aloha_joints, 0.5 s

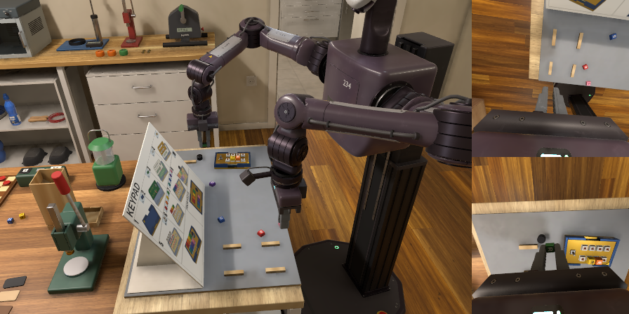R joints 107 55 -118 97 -75 8 49, 492 -313 80, 0 0 -100, -99 15 0, 17. L joints 137 58 -128 121 -81 21 -43, 408 269 190, 0 0 -100, -18 -98 0, 10. Torso joints 685. Base. Camera 668 855 800, -20 -81 -56, -96 26 -3
[2.384, 1.011, -2.230, 2.109, -1.417, 0.374, -0.759, 0.09, 1.873, 0.961, -2.053, 1.690, -1.318, 0.136, 0.858, 0.15, 0.685, 0.000, 0.000, 0.000]

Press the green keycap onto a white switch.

[2.383, 1.010, -2.230, 2.108, -1.416, 0.373, -0.758, 0.09, 1.898, 0.980, -2.051, 1.883, -1.319, 0.105, 1.982, 0.00, 0.685, 0.000, 0.000, 0.000]
